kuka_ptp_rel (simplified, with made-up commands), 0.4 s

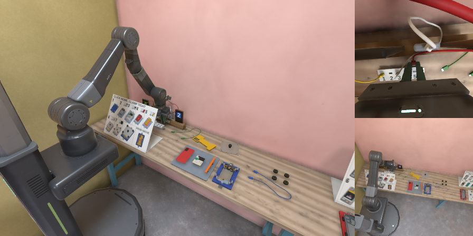R joints 2 60 86 1 24 -3, 603 -79 46, 17 0 -99, 0 -100 0, 11. Torso joints 439. Base. Camera -235 -715 711, 72 45 -52, 54 -84 2

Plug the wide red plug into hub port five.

PTP_REL {A1 0.10, A2 0.86, A3 0.45, A4 0.11, A5 -1.33, A6 -0.20}
GRIP(8.7)
